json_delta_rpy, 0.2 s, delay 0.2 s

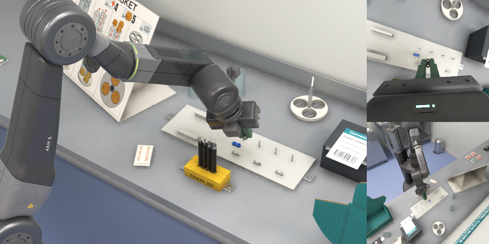R 455 -429 84, 42 -25 -87, -6 -97 24, 10. Camera -609 -530 1062, 73 17 -66, 20 -98 -3

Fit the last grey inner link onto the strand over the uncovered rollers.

{"arm": {"position": {"x": -2.4, "y": 2.2, "z": 12.9}, "rotation": {"roll": -5.3, "pitch": 4.9, "yaw": 12.3}, "grip": 0.00}}
